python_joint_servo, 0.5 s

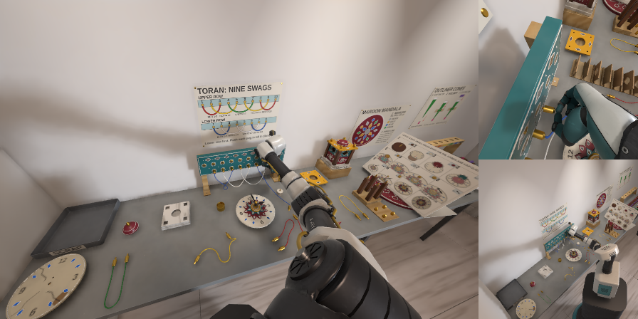R joints 24 53 68 34 -85 118, 449 -673 160, 58 17 -80, -49 -72 -50, 0, tips 17 38 106, 20 51 108, 6 43 65, -10 41 58, -21 40 53. Torso joints 417. Base. Head -45 35. Camera 53 -67 717, 58 -58 -58, -71 -71 0
arm.servo_j([0.424, 0.925, 1.179, 0.596, -1.479, 2.062])
arm.gripper.move(0.000)
arm.move_thumb(0.017, 0.038, 0.106)
arm.move_index(0.020, 0.051, 0.108)
arm.move_middle(0.006, 0.043, 0.065)
arm.move_ring(-0.010, 0.041, 0.058)
arm.move_little(-0.021, 0.040, 0.053)
torso.move(0.417)
base.move(0.000, 0.000, 0.000)
head.move(-0.784, 0.610)

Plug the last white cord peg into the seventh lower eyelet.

arm.servo_j([0.497, 0.891, 1.103, 0.547, -1.468, 2.013])
arm.move_thumb(0.019, 0.050, 0.100)
arm.move_index(0.021, 0.040, 0.100)
arm.move_middle(0.006, 0.044, 0.063)
arm.move_ring(-0.011, 0.042, 0.056)
arm.move_little(-0.021, 0.041, 0.052)
base.move(0.000, 0.000, 0.001)
